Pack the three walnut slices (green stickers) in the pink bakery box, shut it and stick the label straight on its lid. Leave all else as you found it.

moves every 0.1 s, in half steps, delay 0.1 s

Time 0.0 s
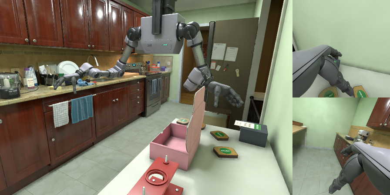C514 R368554507490587451417466456096t515488623i526605624m505606625r484606622l460602603e438531610 L599553435507572431401511502096t515512623i526395624m505394625r484394622l460398603e607535540

hold
Lm500502500
Lm500519499r501511501l501502501
Lm500544485r504542494l505524507
Lm500556462r505563467l511553495
Li500501500m500543456r504553447l512561468
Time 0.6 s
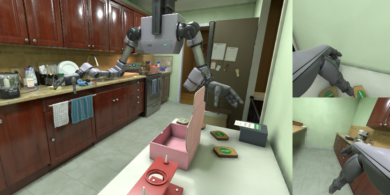C514 R368554507490587451417466456096t515488623i526605624m505606625r484606622l460602603e438531610 L599553435507572431401511502087t515512623i526395624m505426619r486421621l463411608e607535540

Lm500520467r501525456l508541453
Lr500505477l502513464
Li500499500m500502493r500501493l499499483
Lm500500495r500500495l500499494
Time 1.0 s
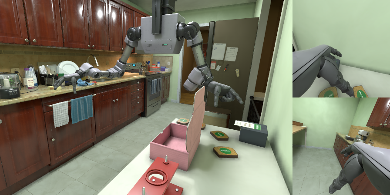C514 R368554507490587451417466456096t515488623i526605624m505606625r484606622l460602603e438531610 L599553435507572431401511502071t515512623i526395624m505457578r489461570l473463563e607535540

R508490497500494506500 L497488489503508494500r500499496l500500496
R520472494501482517500 L492468473507520487500l500500498
R534452487501468531500 L484442455510534477500
R545434481501458540500 L475424441514546467500
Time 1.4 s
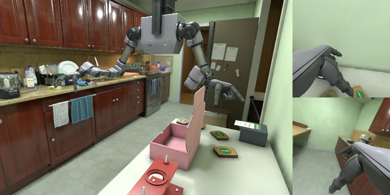C514 R372548506485585450429456445096t515488623i526605624m505606625r484606622l460602603e438530613 L597546430504575434404521518071t515512623i526395625m505457574r489460566l473462560e610534535

R552424480502452545500 L469414433516552460500
R554420480502448548500 L462412432516556460500
R553422481502448548500 L457418441516558460500
R554418480500446550500 L451420444516558460500
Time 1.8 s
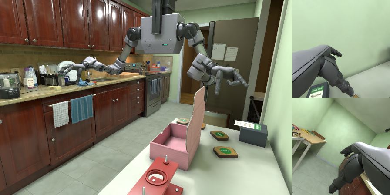C514 R382533502476580445467440427096t515488623i526605624m505606625r484606622l460602603e435526618 L590530417502581441425540553071t515512623i526395625m505457574r489460566l473462560e613532523

R553420481502448548500 L449426449513558460500
R553418481502446548500 L445428454510560460500
R554418480502446548500 L441430461509562461500
R552420480502448548500 L438436467506562464500
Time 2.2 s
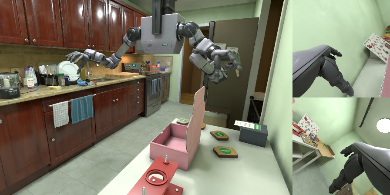C514 R395512497471569434528440425096t515488623i526605624m505606625r484606622l460602603e418510624 L576512406503586449477550583071t515512623i526395625m505457574r489460566l473462560e615525505

R552420480502448548500 L435440473502562466500
R552418480503446549500 L433442478499564466500
R550420478503446549500 L429446486496566469500
R553418478503446549500 L428446493492568471500
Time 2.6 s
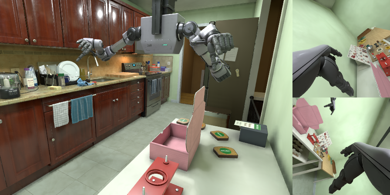C514 R407495492474560424574462444096t515488623i526605624m505606625r484606622l460602603e405495619 L562499401501585447532550581071t515512623i526395625m505457574r489460566l473462560e613520493

R552436480503448547500 L429452500488564472500
R552460480502446548500 L427456508485566472500
R543484483501454540500 L427462517483566474500
R531498488502470527500 L433466522482564478500
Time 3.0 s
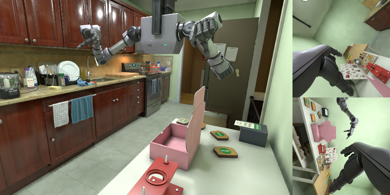C514 R418485487484554417597493477096t515488623i526605624m505606625r484606622l460602603e406505597 L546488402492580440575545549071t515512623i526395625m505457574r489460566l473462560e610515485

R517502494501482517500 L432472532479566478500
R507502496 L435476538475568480500
L438484546474566481500
R500500500501500499500 L445490553471564481500
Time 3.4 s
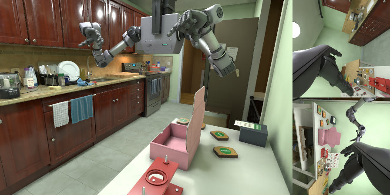C514 R420486486487553416599500485096t515488623i526605624m505606625r484606622l460602603e408509590 L531482410473570434594535499071t515512623i526395625m505457574r489460566l473462560e610511480

L450498557470564483500
L458506560470562483500
L465512564468562484500
L471520566470560486500
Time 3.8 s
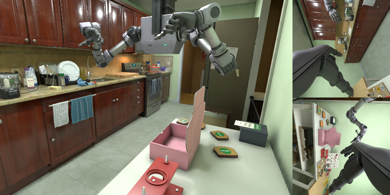C514 R420485486487553416599500485096t515488623i526605624m505606625r484606622l460602603e408509590 L521482423451559436585515449071t515512623i526395625m505457574r489460566l473462560e611509478

L479522557474552490500
L486518544480538492500
L494512524490522496500
L496508510497510497500
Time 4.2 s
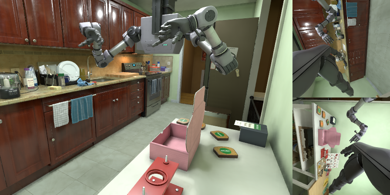C514 R420485486487553416599500485096t515488623i526605624m505606625r484606622l460602603e408509590 L517485433436552443567500425071t515512623i526395625m505457574r489460566l473462560e612508478

hold
hold
hold
B498498506
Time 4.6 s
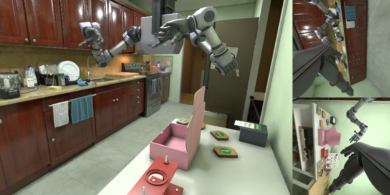C514 R420485486487553416599500485096t515488623i526605624m505606625r484606622l460602603e408509590 L517486433436553444566500425071t515512623i526395625m505457574r489460566l473462560e611509478

B492492521
B484485538
B479480551
B478479554
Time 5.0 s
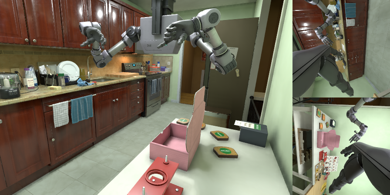C514 R427486483496553415600500495096t515488623i526605624m505606625r484606622l460602603e404509585 L529486440442553438573500432071t515512623i526395625m505457574r489460566l473462560e618509495

B480481550
L500500500 B485486538
B493493519
hold
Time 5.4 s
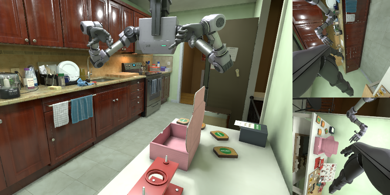C514 R436486481505553416600500506096t515488623i526605624m505606625r484606622l460602603e401509580 L541486450450553432580500441071t515512623i526395625m505457574r489460566l473462560e624508515

hold
hold
hold
hold
R500502500 L500502500
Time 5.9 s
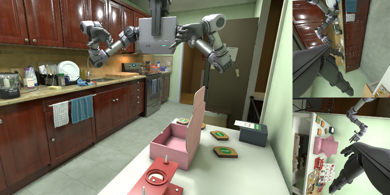C514 R435485481505553415600500506096t515488623i526605624m505606625r484606622l460602603e401509580 L541486449449553432580500440071t515512623i526395625m505457574r489460566l473462560e624508514

R500514500e500514500 L500514500e500514500
R500530500e500530500 L500530500e500530500
R500544500e501542501 L500544500e500542503
R500552500e503546506 L500552500e502544507
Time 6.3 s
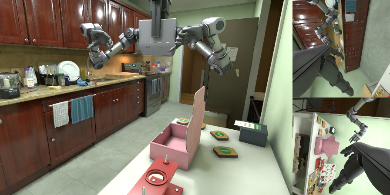C514 R435490481505553415600500506096t515488623i526605624m505606625r484606622l460602603e401512580 L541490449449553432580500440071t515512623i526395625m505457574r489460566l473462560e624512514

R500546500e502542504 L500546500e502542504
R500540500e500538500 L500538500e500540500
R500534500e499538499 L500534500e500538497
R500538500e499540499 L500538500e501540499
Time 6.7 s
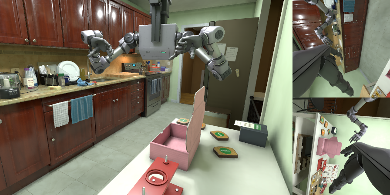C514 R435501481505553415600500506096t515488623i526605624m505606625r484606622l460602603e401523581 L541501449449553432580500440071t515512623i526395625m505457574r489460566l473462560e624523515

R500534500e498538496 L500534500e500538497
R500520500e497526494 L500520500e498528493
hold
hold
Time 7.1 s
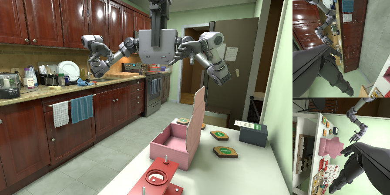C514 R435506481505553415600500506096t515488623i526605624m505606625r484606622l460602603e401529580 L541506449450553432580500440071t515512623i526395625m505457574r489460566l473462560e624529514

hold
hold
R500500500
L504512504503494500500
L513534509511484500500
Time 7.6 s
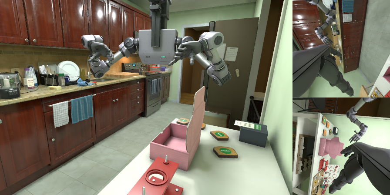C514 R435506481505553415600500506096t515488623i526605624m505606625r484606622l460602603e401529580 L541506449449553432580500440071t515512623i526395625m505457574r489460566l473462560e624529514

L525564518521470501500
L536590523528456499500
L542606528533450500500
L542612528535446500500
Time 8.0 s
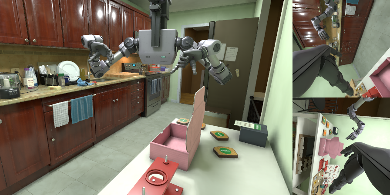C514 R435506481505553415600500506096t515488623i526605624m505606625r484606622l460602603e401529580 L547520453465563431592507460071t515512623i526395625m505457574r489460566l473462560e632530526

L545614528537444499500
L545616528537444499500
L550616522535446497500
L556614516535448497500
